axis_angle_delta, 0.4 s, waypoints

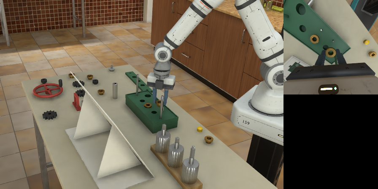R 325 -377 110, 0 1 -100, -42 91 1, 35. Base. Camera 1324 315 776, -69 -55 -47, -64 77 4

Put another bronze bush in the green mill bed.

position: 1.1 -1.8 -1.9; rotation: -0.26 -0.20 0.94 1.6; gripper: 0.0
